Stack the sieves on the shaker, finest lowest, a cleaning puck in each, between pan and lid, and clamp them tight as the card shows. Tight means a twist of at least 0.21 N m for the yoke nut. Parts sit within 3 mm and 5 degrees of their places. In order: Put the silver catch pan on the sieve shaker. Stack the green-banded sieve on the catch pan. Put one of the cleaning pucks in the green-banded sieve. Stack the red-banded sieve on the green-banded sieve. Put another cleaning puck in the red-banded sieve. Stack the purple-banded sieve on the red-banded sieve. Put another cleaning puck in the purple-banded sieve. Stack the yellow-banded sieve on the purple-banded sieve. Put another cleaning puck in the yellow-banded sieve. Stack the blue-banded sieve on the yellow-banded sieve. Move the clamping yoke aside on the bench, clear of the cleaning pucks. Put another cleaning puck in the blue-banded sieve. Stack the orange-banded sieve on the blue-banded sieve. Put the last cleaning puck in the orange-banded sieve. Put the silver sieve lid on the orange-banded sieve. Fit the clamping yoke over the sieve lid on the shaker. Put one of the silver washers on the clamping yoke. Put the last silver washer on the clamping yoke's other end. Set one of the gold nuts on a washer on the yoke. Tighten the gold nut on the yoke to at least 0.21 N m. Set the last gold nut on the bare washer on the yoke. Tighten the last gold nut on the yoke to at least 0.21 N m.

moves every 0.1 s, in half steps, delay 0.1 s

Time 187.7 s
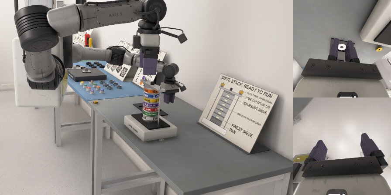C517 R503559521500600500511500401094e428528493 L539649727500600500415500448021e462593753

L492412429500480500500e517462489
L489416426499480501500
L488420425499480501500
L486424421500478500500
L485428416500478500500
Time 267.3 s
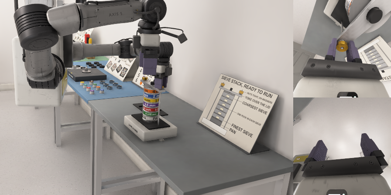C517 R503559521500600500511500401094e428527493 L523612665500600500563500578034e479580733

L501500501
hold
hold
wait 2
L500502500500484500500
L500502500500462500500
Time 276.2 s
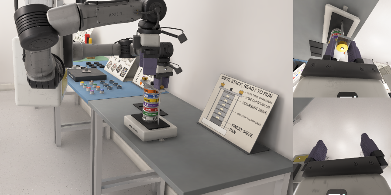C517 R503559521500600500511500401094e428527493 L523613665500600500425500434036e479580733

L500500500500388500500
L500498500500386500500
L500500500500388500500
L500500500500388500500
L500500500500392500479
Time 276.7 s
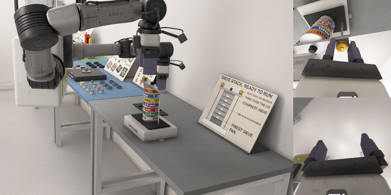C517 R503558521501600500511500401094e428527493 L523613665500600500518500402036e479580733

L500500500500414500500e500494503
L500500500500442500500
L499500501499472499500
L500500500499490499500
L500500500
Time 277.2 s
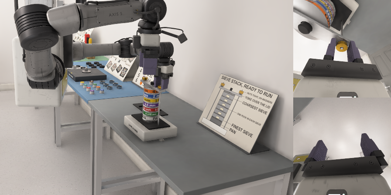C517 R503558521501600500511500401094e428527493 L523613665500600500575500433029e479579733

hold
hold
hold
L500500500500530500500
L500500500500560500500
L500500500500584500500
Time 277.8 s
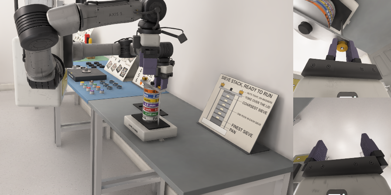C517 R503559521500600500511500401094e428527493 L523613666500600500570500429027e479579733

L500500500500596500500
L500500500500602500500
L500500500500602500500e501494499
L500500500500602500500
L500500500500602500500
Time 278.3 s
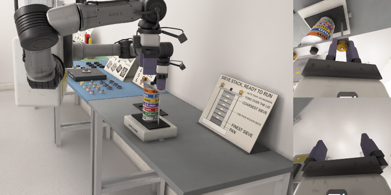C517 R503558521501600500511500401094e428527493 L523613665500600500493500400027e479580733

L500500500500602500500
L500500500500602500500
L500500500500602500500e501494499
L500500500500600500500
L500500500500590500500
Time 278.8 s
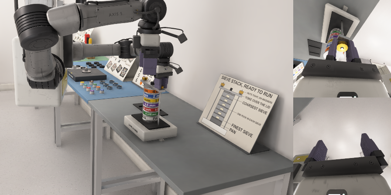C517 R503558521500600500511500401094e428527493 L523613665500600500416500446027e479580733

L501500501500580500500
L501500501500576500500
L501500501501574499500
L501500501501574499500
L500500500500576500500
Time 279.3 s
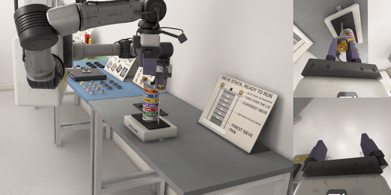C517 R503559521500600500511500401094e428527493 L523613666500600500401500515028e479580733

L501500499500576500500e501494499
L501500499500570500500
L500500500500544500500
L500498500500518500500
hold
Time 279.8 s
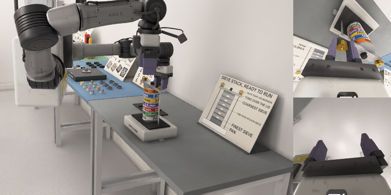C517 R503559521500600500511500401094e428527493 L523613665500600500426500567028e479580733

hold
hold
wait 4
L500498500500520500500
L500498500500542500500
L500498500500552500500
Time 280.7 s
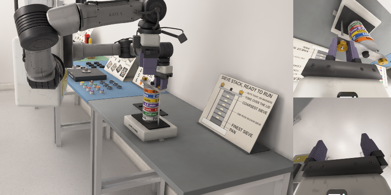C517 R503558521500600500511500401094e428527493 L523613665500600500434500575028e479580733

L500498500500552500500
L500498500500534500500
L500498500500514500500
hold
hold
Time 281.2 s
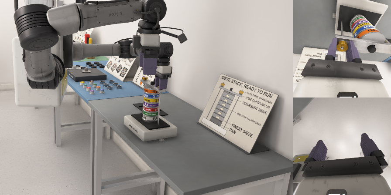C517 R503559521500600500511500401094e428527493 L523613665500600500457500590029e479580733

L500500500500502500515
L500500500500502500511
hold
hold
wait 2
L500490500
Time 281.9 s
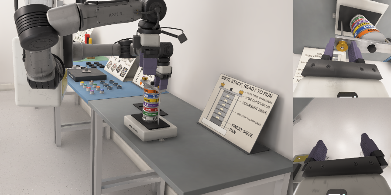C517 R503559521501600500511500401094e428527493 L523613665500600500458500591040e479580733

L500474500
L500448500
L500422500e500436494
L501404501e494414497
L501398501e490404493
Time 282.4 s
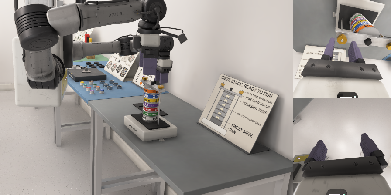C517 R503559521500600500511500401094e428527493 L523603665500600500458500591040e479573732

L500412500e490422490
L499436499e493446490
L499464499e494468494
L500484500
hold
